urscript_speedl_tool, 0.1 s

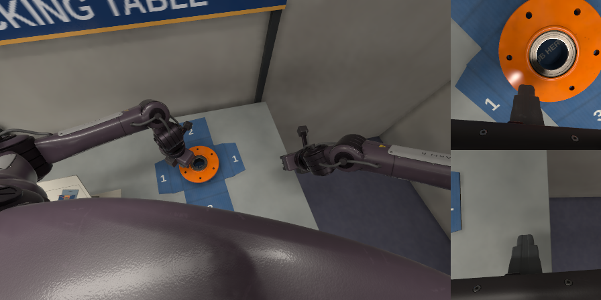R 230 659 314, -9 89 45, 96 -4 27, 0. L -160 688 304, 0 100 3, 87 1 -50, 0. Base. Head 12 62. Camera 773, 0 88 47, 100 0 0

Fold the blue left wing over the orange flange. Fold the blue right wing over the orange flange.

speedl(in_tool([0.056, -0.171, 0.092, 0.08, -0.63, -0.27]), a=5) # right
rq_move(255) # right
speedl(in_tool([-0.096, -0.121, -0.011, 0.03, -0.06, -0.66]), a=5) # left
rq_move(255) # left
set_base([0.000, 0.000, 0.00])
set_head([0.00, 0.00])
